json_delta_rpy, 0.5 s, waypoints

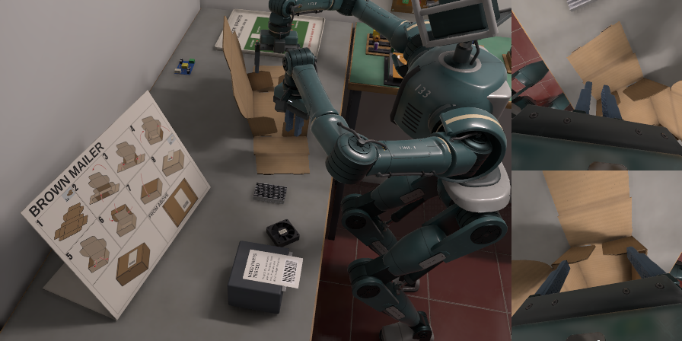R 476 -258 86, 5 7 -100, -100 -6 -5, 105. L 429 56 101, -1 -4 -100, 75 -66 2, 19. Base. Camera 507 1119 946, 1 -73 -69, -100 -3 1

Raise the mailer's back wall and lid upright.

{"right": {"position": {"x": -0.6, "y": 0.0, "z": -18.8}, "rotation": {"roll": -0.1, "pitch": 1.4, "yaw": -0.1}}, "left": {"position": {"x": 26.4, "y": 77.6, "z": -40.6}, "rotation": {"roll": 5.3, "pitch": 1.9, "yaw": -39.5}, "grip": 0.01}, "base": {"forward": 0.1, "left": -0.2, "turn_left": 0.0}}
